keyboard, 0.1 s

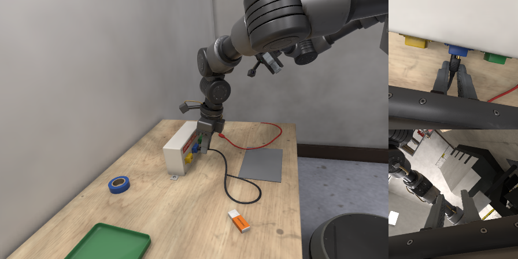R 240 164 779, -8 10 -99, 61 79 3, 28. L -10 385 678, -22 97 9, 36 0 93, 15. Camera 435, -5 42 91, 99 12 0

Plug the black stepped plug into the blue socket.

L> a1 x15
